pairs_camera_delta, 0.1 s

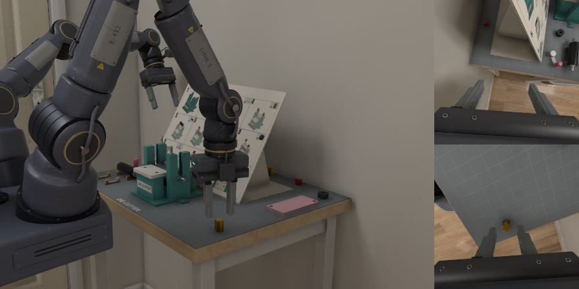R 5 137 1031, -1 97 23, 94 -7 33, 36. L -171 -135 1629, 28 95 -9, -73 15 -66, 79. Base. Camera 422, 1 -97 -23

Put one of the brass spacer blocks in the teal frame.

R: position x=+0 y=+5 z=+1 rotation rx=+0.0 ry=-1.0 rz=-0.2 | L: position x=+0 y=+0 z=+0 | base forward=+0 left=+0 turn_left=+0.0
